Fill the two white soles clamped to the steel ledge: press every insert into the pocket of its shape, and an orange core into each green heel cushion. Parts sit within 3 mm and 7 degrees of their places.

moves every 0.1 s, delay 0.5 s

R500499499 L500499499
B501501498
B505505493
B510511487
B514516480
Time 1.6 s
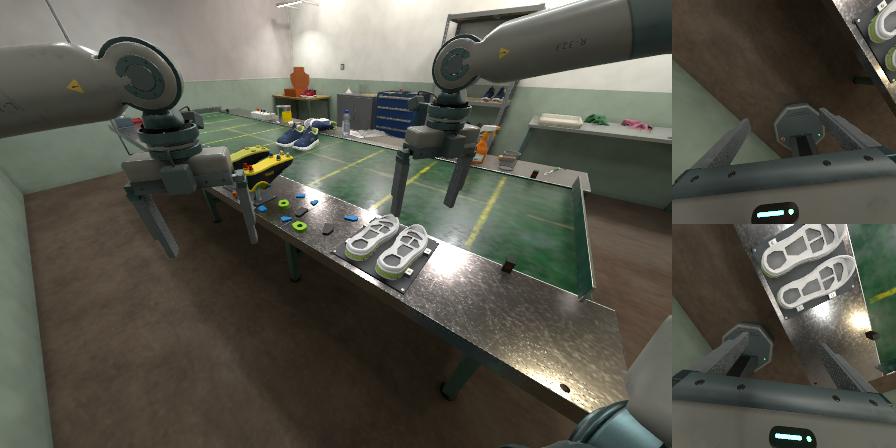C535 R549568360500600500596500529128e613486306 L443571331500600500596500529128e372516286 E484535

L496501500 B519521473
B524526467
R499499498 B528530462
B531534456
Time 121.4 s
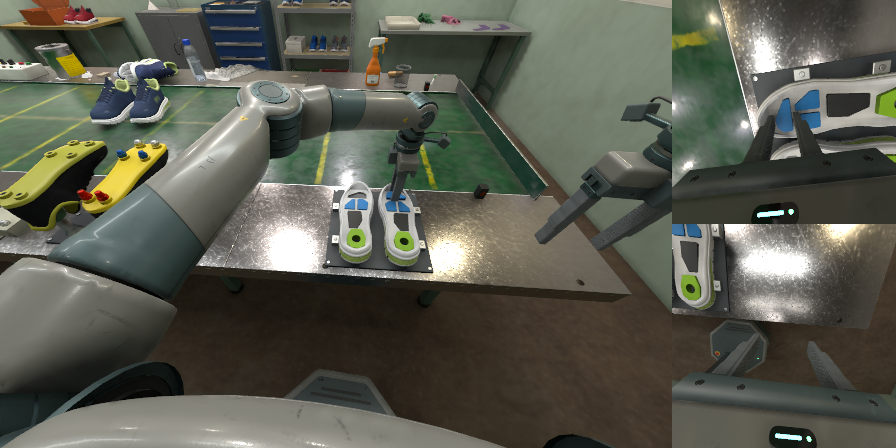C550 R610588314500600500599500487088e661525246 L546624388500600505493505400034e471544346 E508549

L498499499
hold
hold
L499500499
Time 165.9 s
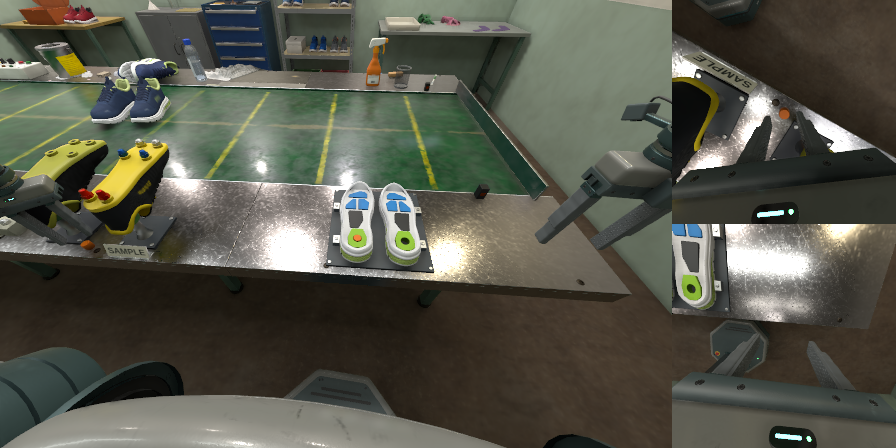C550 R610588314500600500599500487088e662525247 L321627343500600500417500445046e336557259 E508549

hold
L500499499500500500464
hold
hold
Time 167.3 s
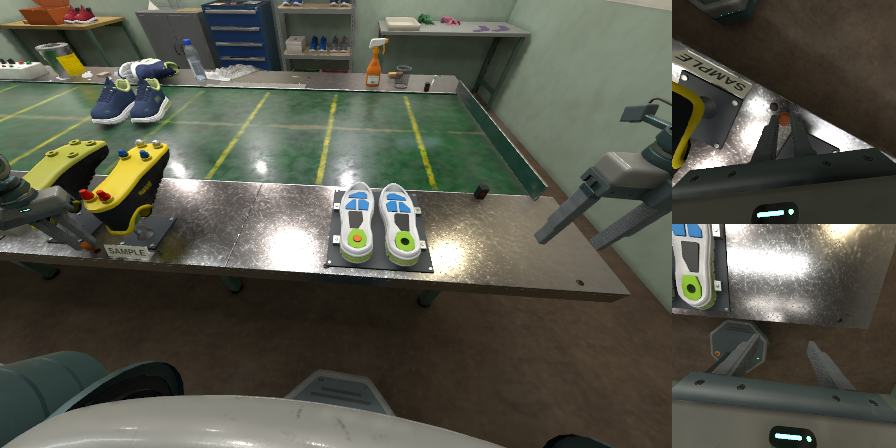C550 R610588314500600500599500486088e662525247 L321630343500600500416500445021e336556259 E508549

L502441499
L509435499
L519433499
L536435498
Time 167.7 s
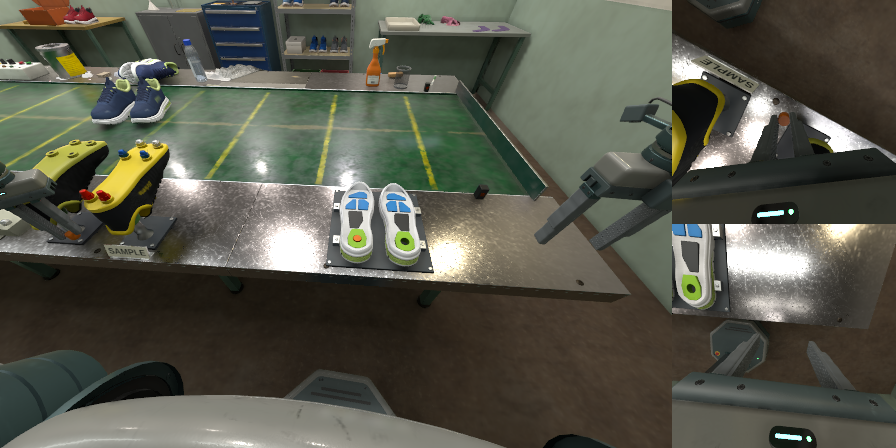C550 R610588314500600500599500486088e662525247 L321618343500600500416500445021e335556259 E508549

L549440497
L544457497
L531475497
L519489498
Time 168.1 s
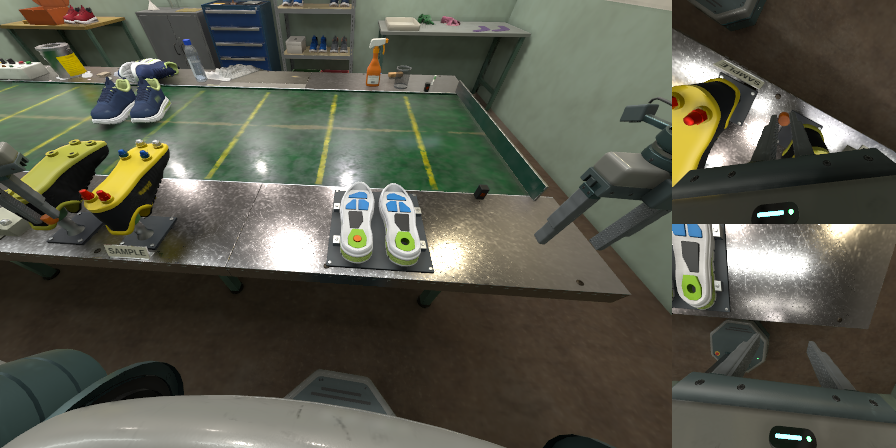C550 R610588314500600500599500486088e662525247 L322599343500600500416501445021e336552262 E508549

L513495499
L512496499
L512496499
L512496498
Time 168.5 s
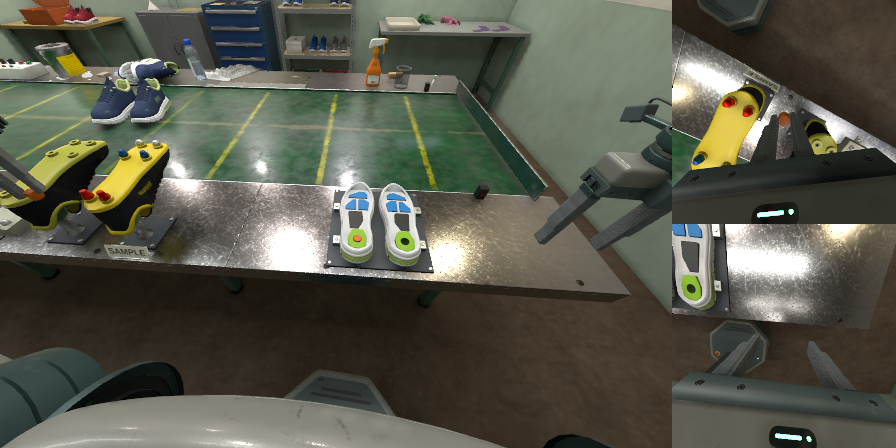C550 R610588314500600500599500486088e662525247 L335581343500600500416500445021e336549265 E508549

L511496498e501498502
L511496498e501498502
L511496498e501497502
L512496499e501497503
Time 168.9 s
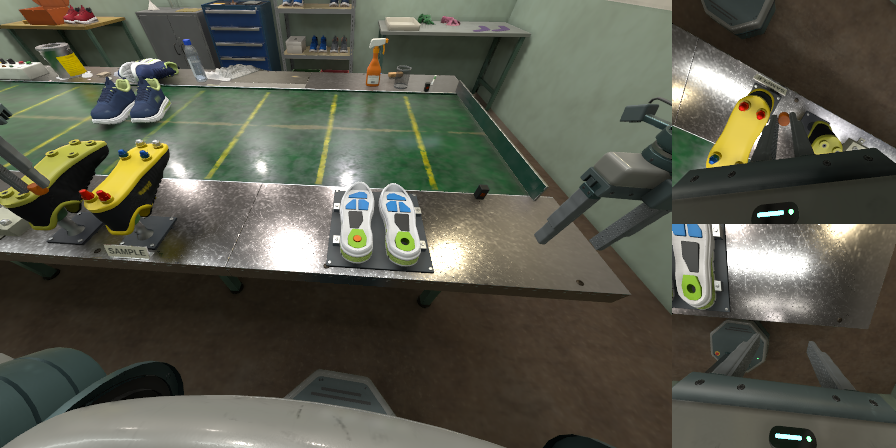C550 R610588314500600500599500487088e662525247 L340580343500600500416500445021e337548266 E508549

L512496499e501497503
L512496499e501497503
L511496498e501497503
L511496498e501497503
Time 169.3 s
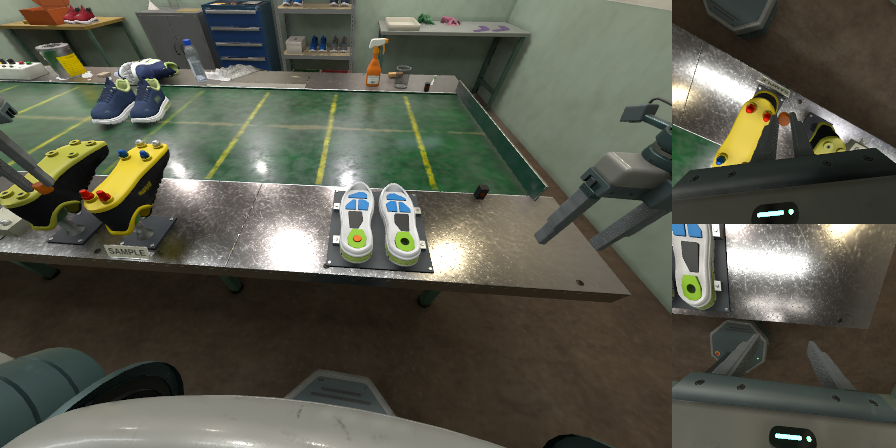C550 R610588314500600500599500486088e662525247 L344579343500600500416500445021e337548266 E508549

L520496498e502496504
Re499499501 L543496498e502488506
L566497498
L584497498
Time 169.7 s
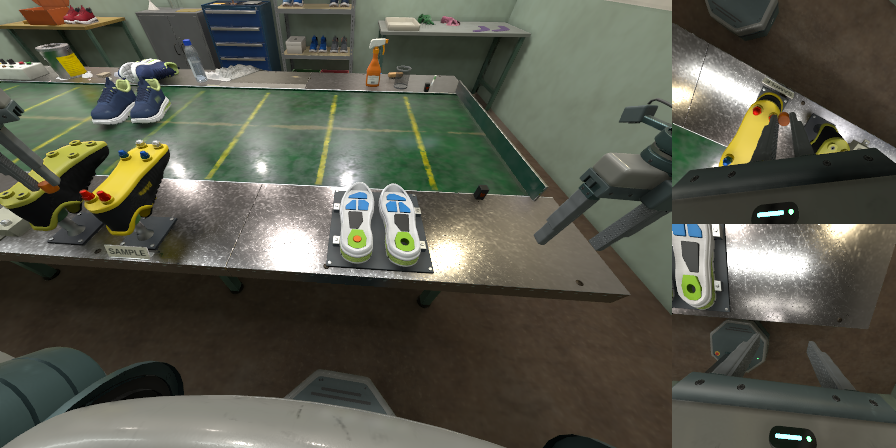C550 R610589314500600500599500487088e662525247 L348578343500600500416500445021e337548267 E508549

L592497496
L590499495500499499500e513466526
L588499495e516462529
L587499496e521456533
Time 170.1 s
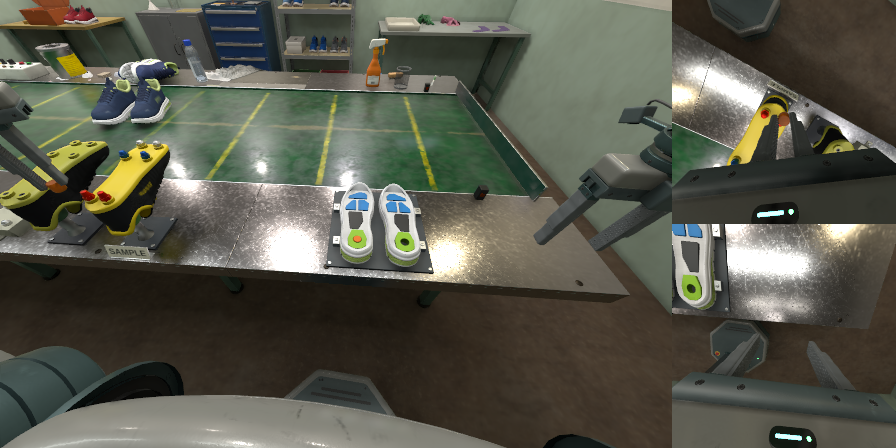C550 R610589314500600500599500486088e662525247 L355578343500600500416500445021e338546268 E508549

L587499496
L587500496
L588500497
L588499497e546454549
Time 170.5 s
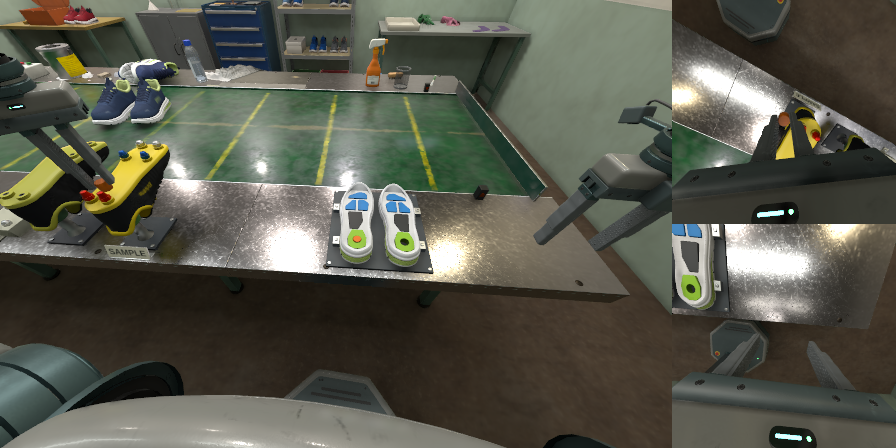C550 R610589314500600500599500486088e662525247 L384577342499600500416499445021e341535276 E508549

L589500497e553454550
L588500497e559457550
L588500497e564461549
L588500497e569465547
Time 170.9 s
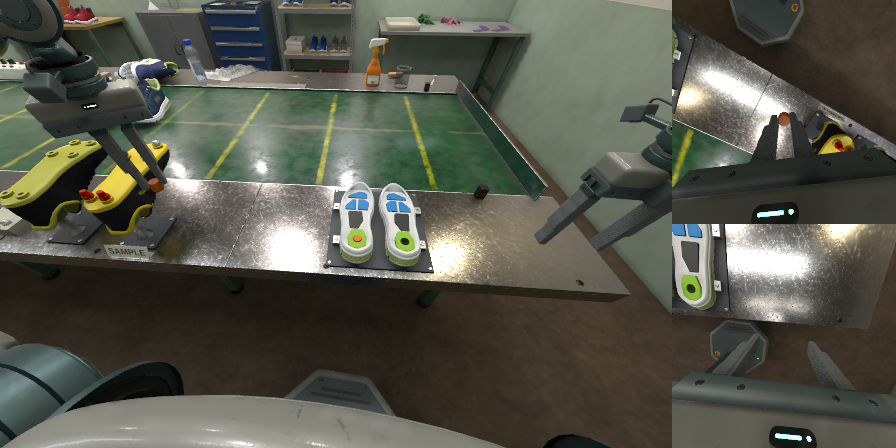C550 R610588314500600500599500486088e662525247 L413576342499600501417499445021e350519290 E508549

L589499497
L589499497
L589500497500500499500
L589502497e583482534
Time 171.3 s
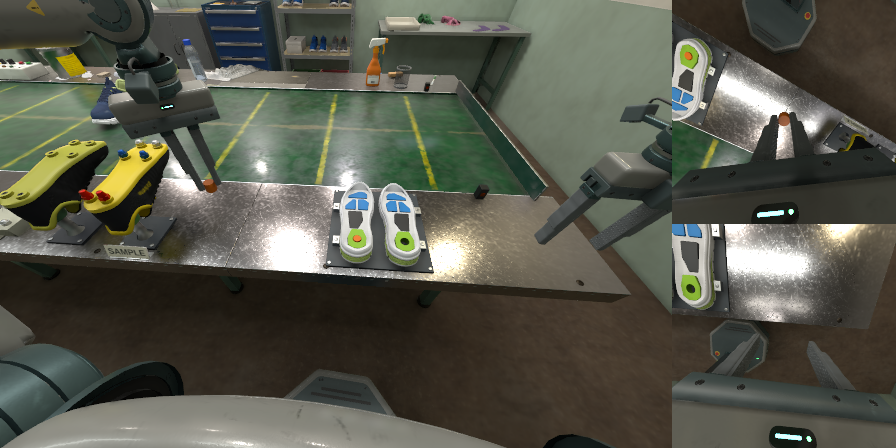C550 R610588314500600500599500486088e662525247 L441576341499600500417499445021e368504306 E508549

L589508497e585488531
L588520497500500498500e587497529
L588533497
L588547497500500498500
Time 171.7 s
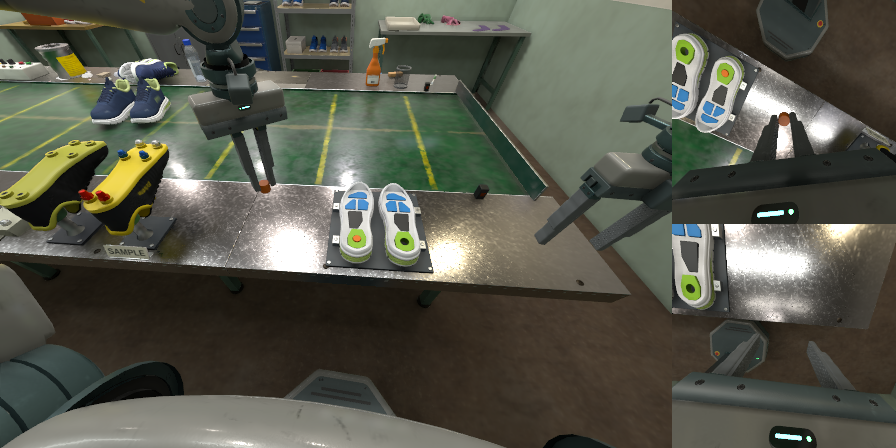C550 R610589314500600500599500486088e662525247 L470576341499600500417499444021e393494319 E508549

L588556497
L587562497
L582562497
L571556497
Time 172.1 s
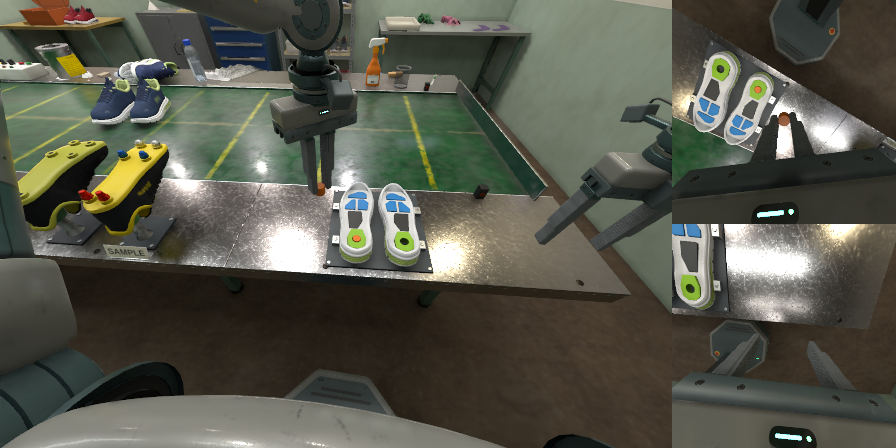C550 R610589314500600500599500486088e662525247 L498580340498600500417499444021e421491329 E508549

L555546497
L537530497501500498500
L521517498
L510507498
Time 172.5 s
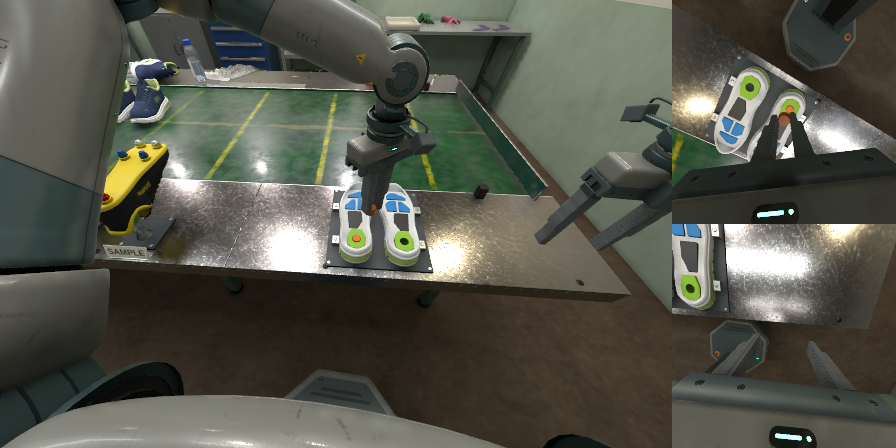C550 R610589314500600500599500486088e661525247 L527598340498600499417498444021e452501337 E508549

hold
hold
L500500499
hold
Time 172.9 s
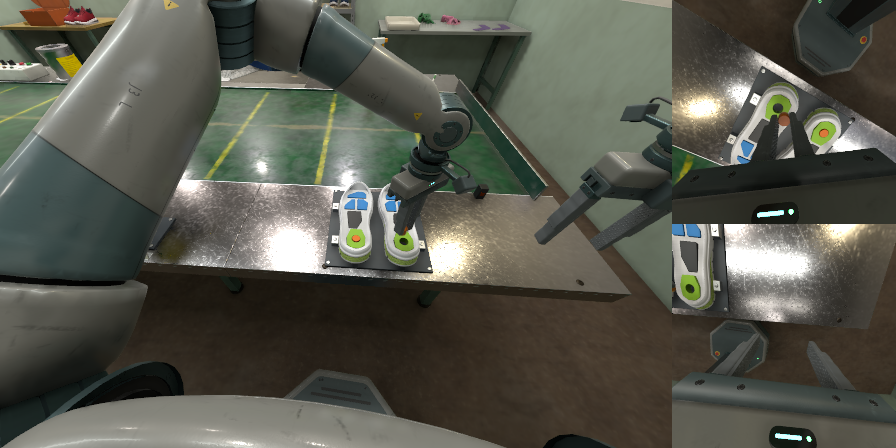C550 R609589314500600500599500486088e661524247 L544612340499600500417499444021e467510338 E508549

hold
hold
L498499499
L497499500
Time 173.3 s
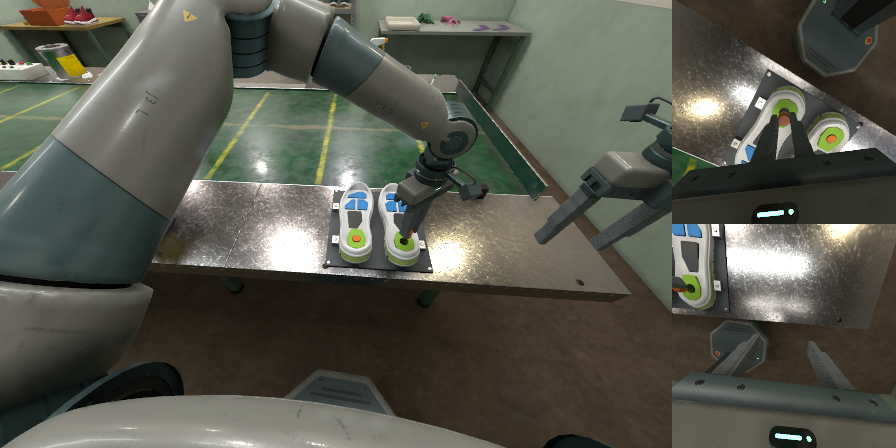C550 R610588314500600500599500487088e661525247 L546614340500600500417500444021e468511339 E508549

hold
hold
L498499499
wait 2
L499504499
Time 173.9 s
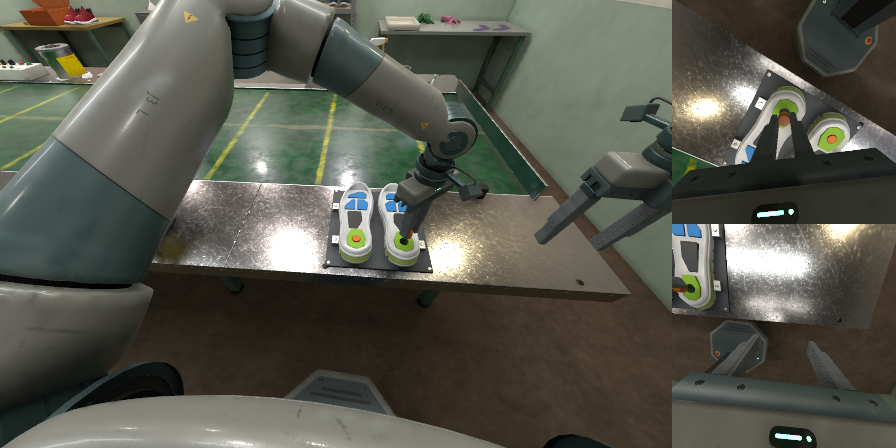C550 R610588314500600500599500486088e661525247 L545614340500600500417500444021e467511339 E508549

L499508499
L499512499
L499513499
L499511499
L499509499
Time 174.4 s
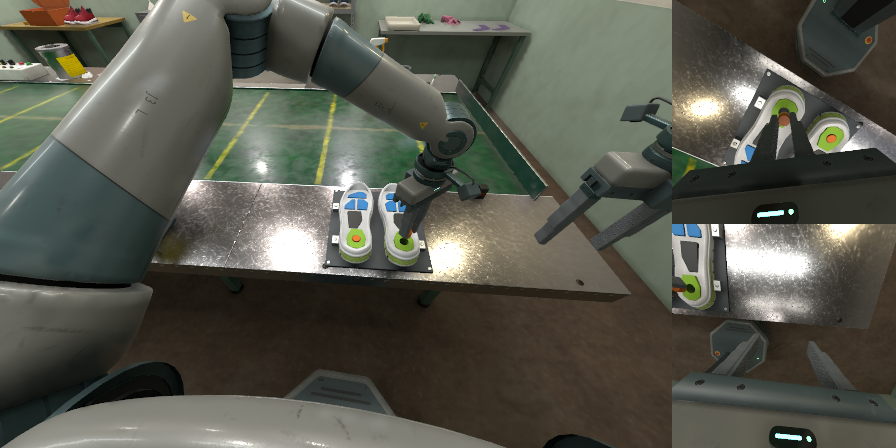C550 R610588314500600500599500487088e661525247 L545614340500600500417500444021e467511339 E508549

L499507499
L499506499
hold
hold
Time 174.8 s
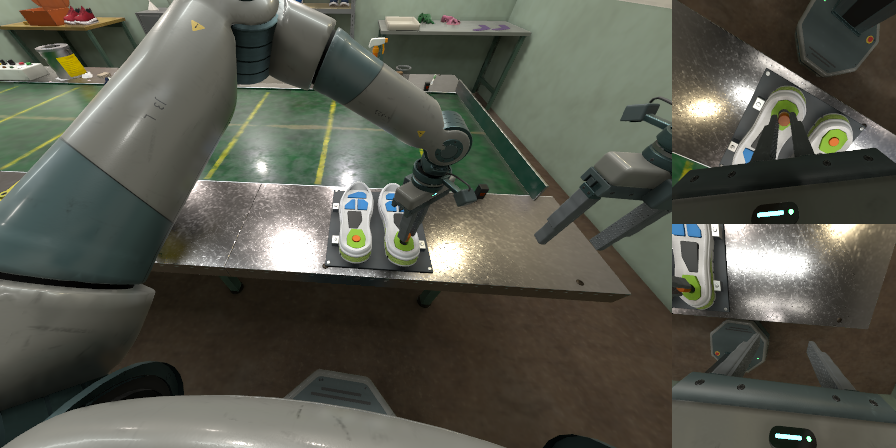C550 R610588314500600500599500486088e661525247 L545619340500600500417500444021e468513339 E508549

hold
L499501499500500500510
L499501499500500500507
hold
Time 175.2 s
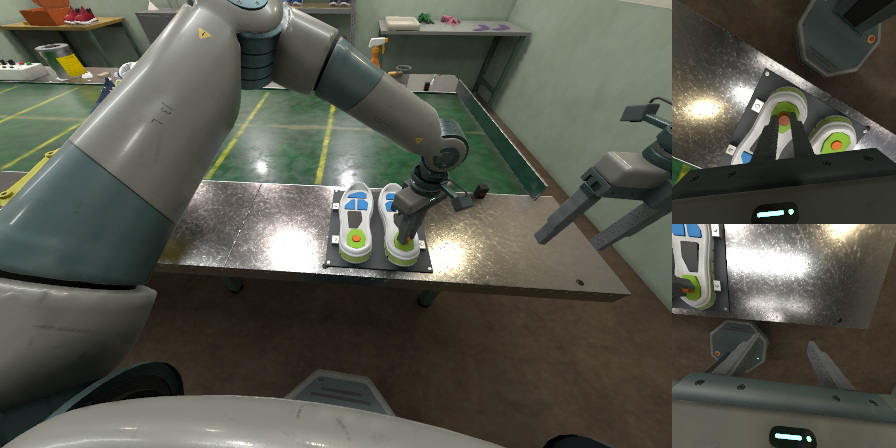C550 R610588314500600500599500487088e661525247 L545621340500600500417500444021e469515340 E508549

hold
L498495499
L498488499
L498486499
L499489500
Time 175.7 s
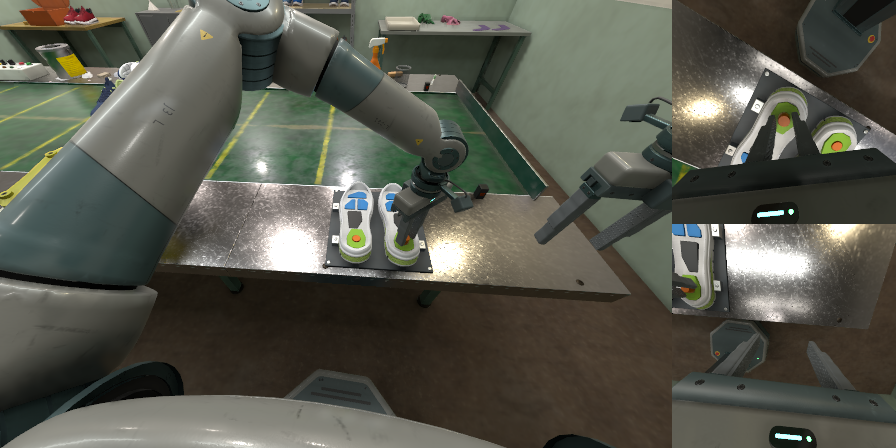C550 R610589314500600500599500486088e661525247 L545621340500600500417500444028e469515340 E508549

L499494499
hold
hold
L499499499500500500472
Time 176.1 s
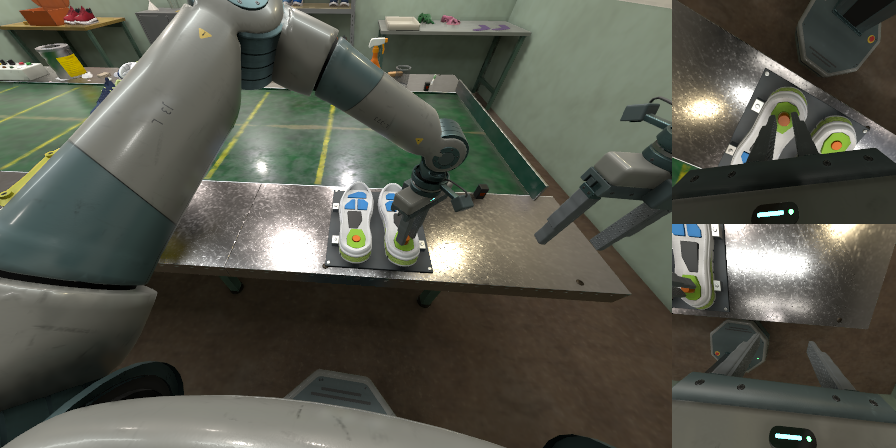C550 R610588314500600500599500487088e661525247 L545619340500600500417500444028e468513339 E508549

hold
hold
hold
L499500499
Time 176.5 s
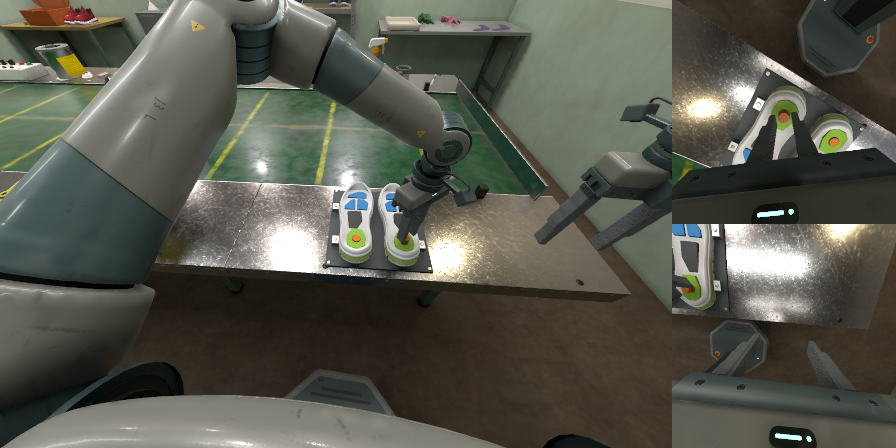C550 R610588314500600500599500487088e661525247 L545617340500600500417500444028e468513339 E508549

L499503499
L499507499
L498510499
L498512499
L498514499
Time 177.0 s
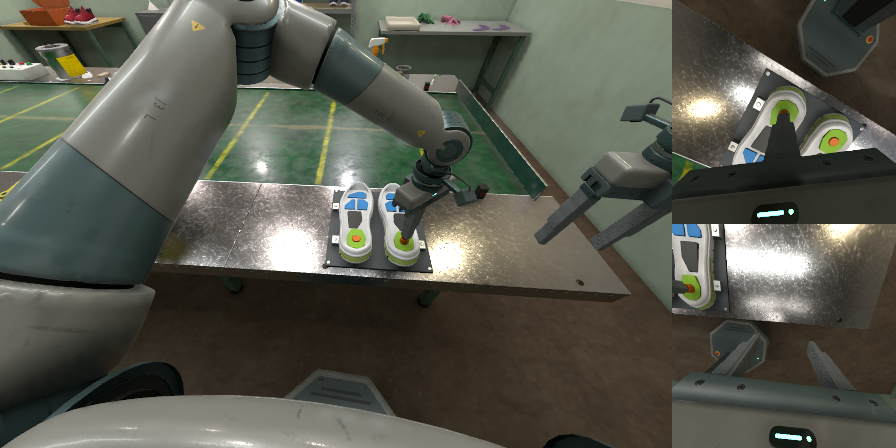C550 R610588314500600500599500487088e661525247 L545617340500600500417500444000e468513339 E508549

L498517499
L498519499
L498520499
L498520499
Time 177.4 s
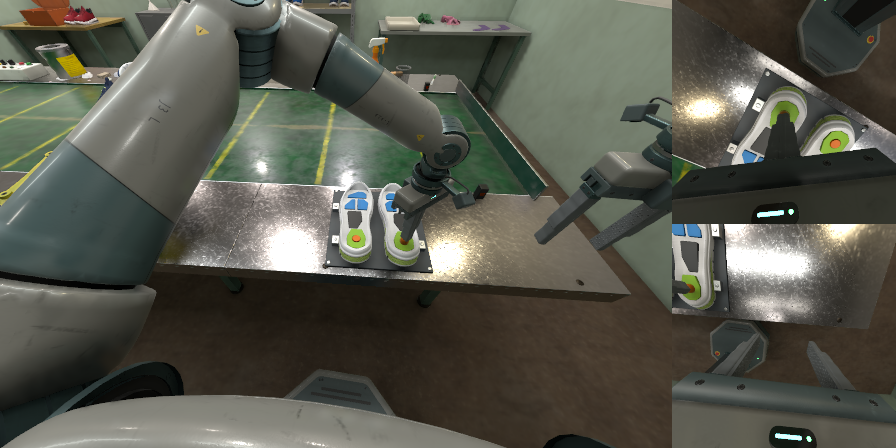C550 R610588314500600500599500487088e661525247 L545620340500600500417500444000e469514340 E508549

L498521499
hold
hold
L498522499
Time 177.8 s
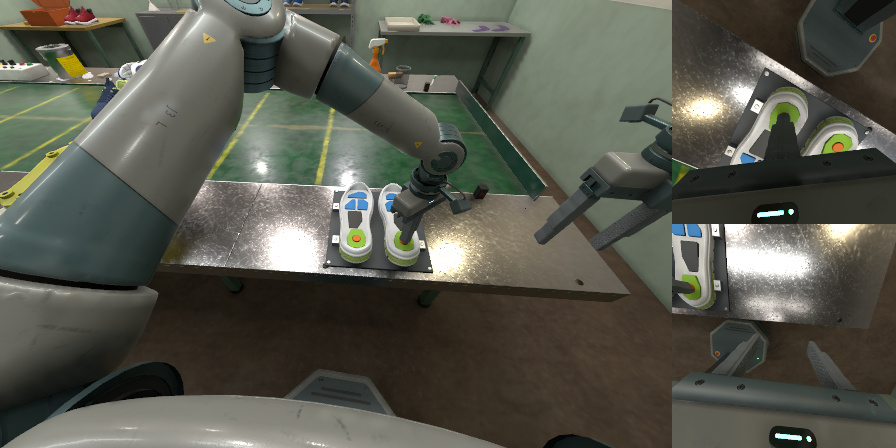C550 R610589314500600500599500486088e661525247 L545623340500600501417500444000e470516341 E508549

hold
hold
L498509499
L498498499
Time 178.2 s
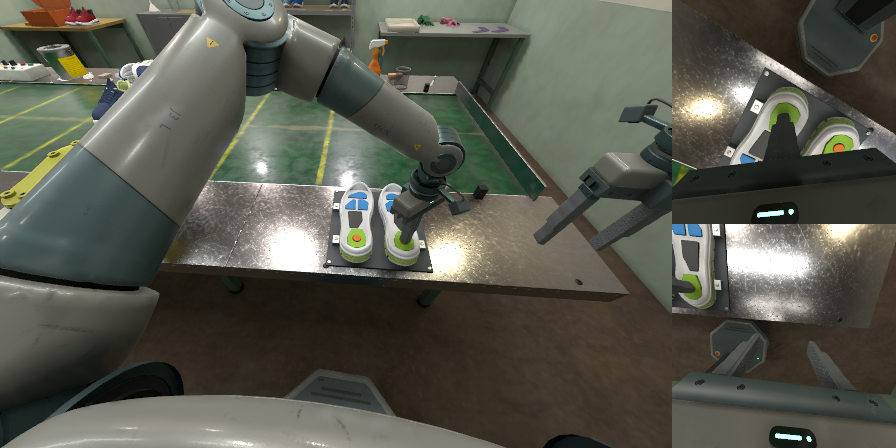C550 R610589315500600500599500486088e662525248 L546623341500600501417501444000e470517342 E508549

L497493499
L494488498500500500534
L488475496
L480461494500500500540
L471448494500500500540
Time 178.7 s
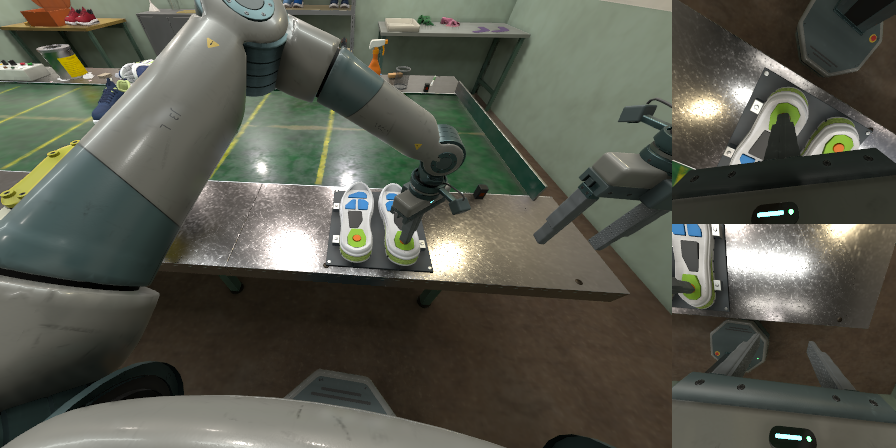C550 R610589315500600500599500486088e661525248 L546623341500600500417500444000e470516341 E508549

L464441493500500500540
L460437492500500500540
L459438491500500500539e454462485
L463446492e459469486
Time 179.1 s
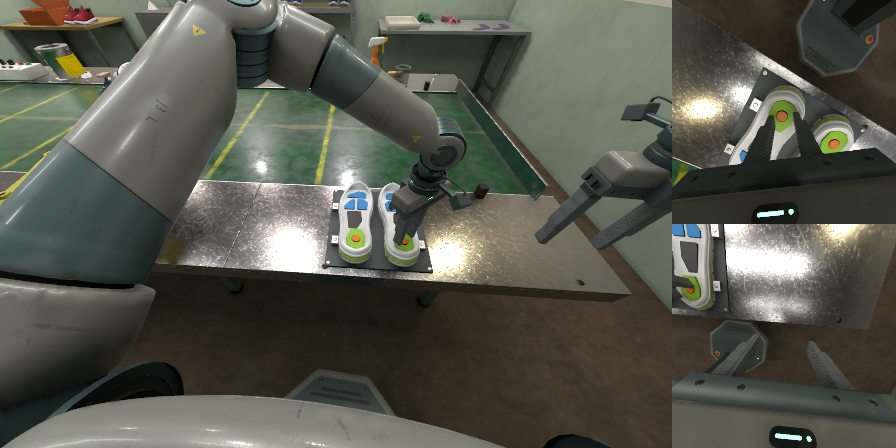C550 R609588314500600500599500487088e661524247 L542616339500600500417500444049e465511339 E508549

L469458493e467477488
L479474495
L487486497
hold
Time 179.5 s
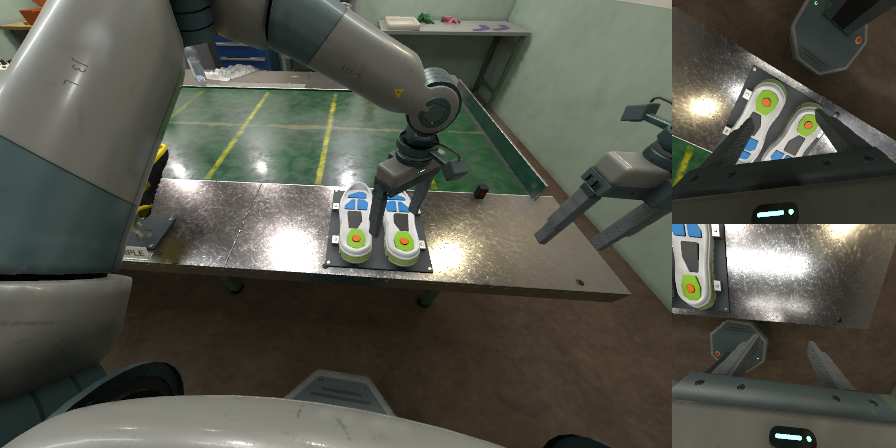C550 R610588314500600500599500487088e661525247 L530597337500600501417501444128e450498336 E508549

hold
hold
hold
hold
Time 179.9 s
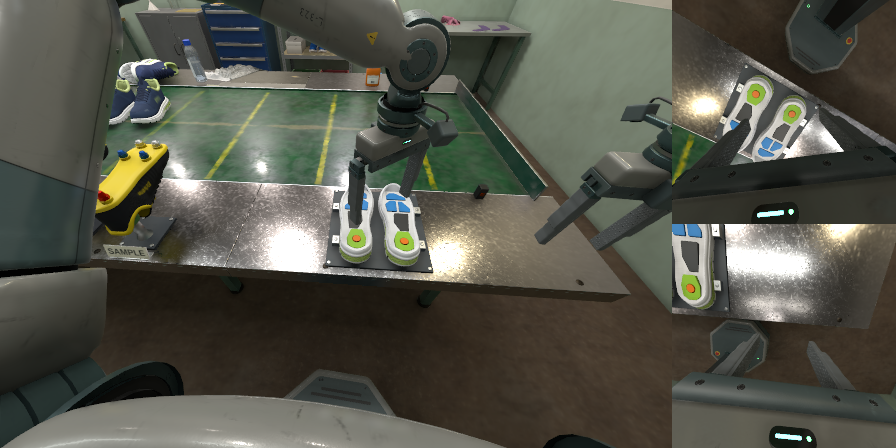C550 R610588314500600500599500486088e662525247 L523586336500600501417500444128e442492332 E508549

hold
hold
hold
hold
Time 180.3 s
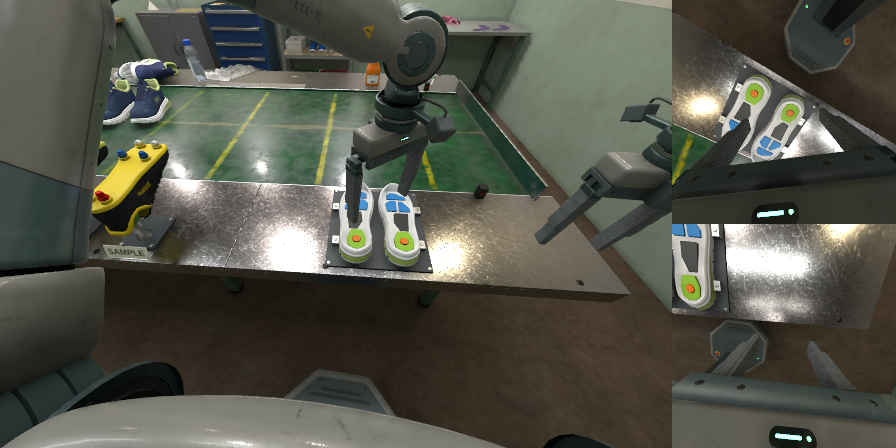C550 R610588314500600500599500486088e661525247 L522585335500600500417500444128e441492332 E508549

hold
hold
hold
hold
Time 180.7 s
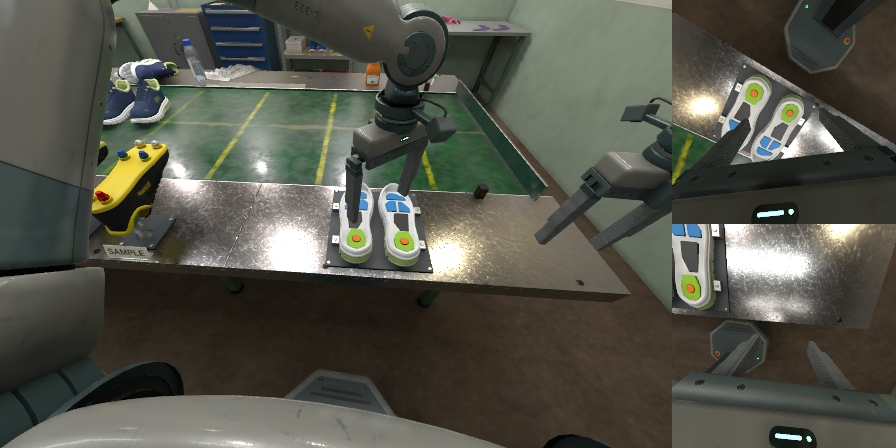C550 R610588314500600500599500486088e661525247 L522585335500600500417500444128e441492332 E508549

hold
hold
hold
hold
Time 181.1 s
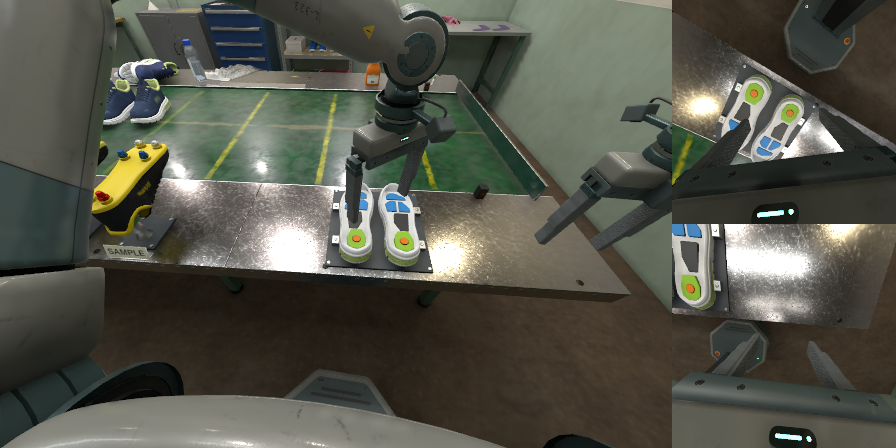C550 R610588314500600500599500487088e661525247 L522585335500600500417500444128e441492332 E508549

done
